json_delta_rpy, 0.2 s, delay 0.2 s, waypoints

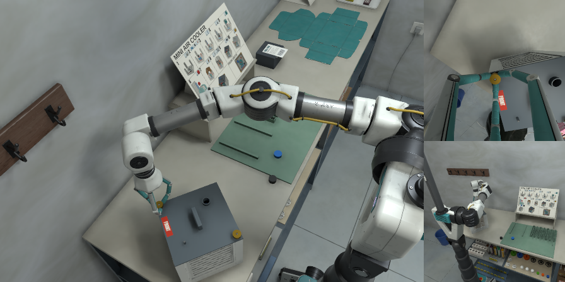R 627 149 219, 0 0 -100, -99 -13 0, 20, tips 0 -16 198, 17 6 198, -11 10 198. Base. Camera 145 506 1217, 36 -52 -78, -87 -49 -7

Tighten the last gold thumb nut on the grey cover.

{"arm": {"position": {"x": -0.4, "y": -2.0, "z": -1.0}, "rotation": {"roll": 0.1, "pitch": 0.1, "yaw": -7.4}, "grip": 0.03, "thumb": {"thumb_x": 0.0, "thumb_y": 20.2, "thumb_z": -7.5}, "index": {"index_x": -33.0, "index_y": -7.0, "index_z": -13.0}, "middle": {"middle_x": 21.0, "middle_y": -23.0, "middle_z": -12.0}}, "base": {"forward": 0.0, "left": -0.4, "turn_left": 0.0}}
